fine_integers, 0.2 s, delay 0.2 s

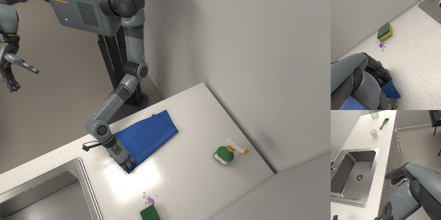R 476 -66 1264, 33 69 -65, 61 -68 -41, 96, tips 17 -13 122, 29 106 124, 6 107 125, -18 107 121. L 600 325 930, 3 7 -100, -44 -89 -8, 37, tips 16 -18 124, 26 -71 125, 6 -71 125, -15 -71 121. Camera 781 560 1890, -47 -11 -88, -28 96 3
47642,-6570,126371,-23010,-6567,-7334,9600,1684,-1268,12194,2905,10594,12350,560,10698,12462,-1797,10677,12109,60047,32501,92974,-29817,6919,-241,3686,1650,-1804,12376,2574,-7134,12489,560,-7146,12466,-1474,-7114,12128

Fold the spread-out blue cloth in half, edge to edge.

47635,-6573,126382,-23009,-6568,-7336,9600,1682,-1267,12195,2905,10593,12350,560,10697,12462,-1797,10676,12109,60294,33009,93142,-30180,6986,-109,2121,1654,-2605,12379,2438,-6159,12496,560,-6336,12464,-1339,-6125,12129
